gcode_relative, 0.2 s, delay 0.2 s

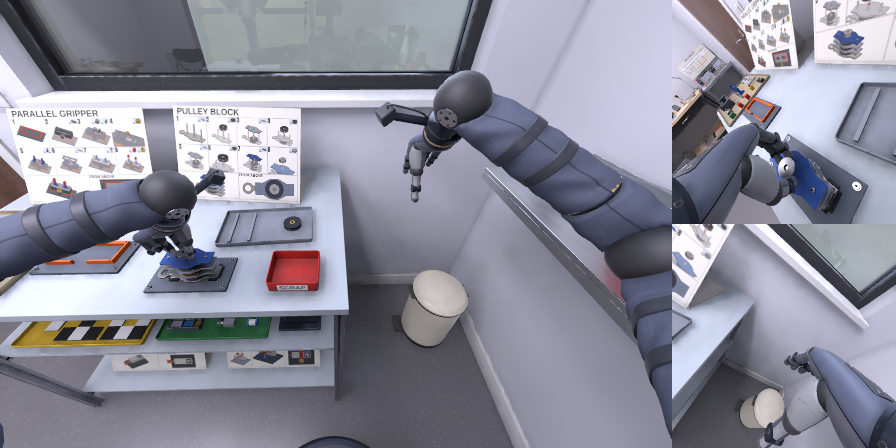R 619 -112 203, 0 0 -100, 100 0 0, 96, tips 15 -12 123, 21 106 124, 4 106 125, -13 107 122, -28 104 102. L 456 389 87, 0 0 -100, -32 -95 0, 23, tips 15 -28 124, 24 -65 126, 6 -65 126, -10 -42 56, -22 -42 51. Base. Camera 134 9 491, 74 8 -66, 11 -99 0

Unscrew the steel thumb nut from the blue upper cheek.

T2 G91 G1 X-0.7 Y-0.8 Z-1.1 A0.0 B0.0 C-13.6 S29.7
T2 M100 (thumb) 0.1 3.6 0.5
T2 M100 (index) 0.2 -3.6 0.3
T2 M100 (middle) 0.0 -3.5 0.4
